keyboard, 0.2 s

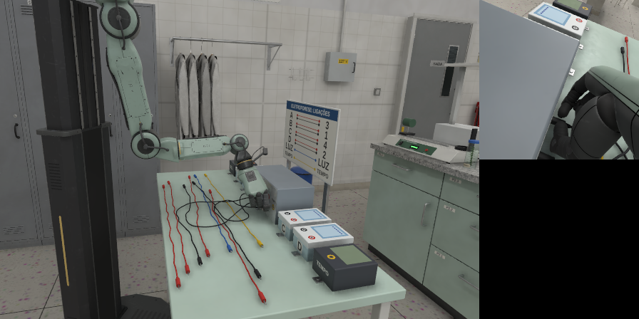R 105 490 1156, 24 94 23, 24 17 -96, 0, tips 20 46 129, 24 74 130, 8 54 75, -13 52 67. Base. Camera 528, 1 25 97, 100 -3 0

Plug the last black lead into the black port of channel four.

> a9 r24 s3 thumb 1 -4 0 index -1 3 0
